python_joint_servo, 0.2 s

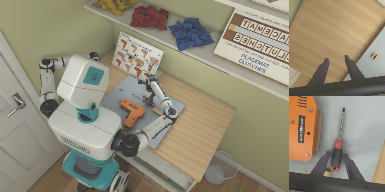R joints 79 25 -83 74 80 -89 -33, 549 -144 41, 0 0 -100, 99 -15 0, 51. L joints 99 46 -105 88 -83 82 -107, 515 270 92, 0 0 -100, 53 -85 0, 55. Torso joints 376. Base. Camera -336 -453 1342, 56 22 -79, 42 -91 4
right.servo_j([1.381, 0.439, -1.456, 1.290, 1.396, -1.555, -0.573])
right.gripper.move(0.051)
left.servo_j([1.728, 0.802, -1.833, 1.541, -1.457, 1.425, -1.861])
left.gripper.move(0.055)
torso.move(0.376)
base.move(0.000, 0.000, 0.000)

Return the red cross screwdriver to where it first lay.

right.servo_j([1.396, 0.442, -1.446, 1.298, 1.405, -1.575, -0.569])
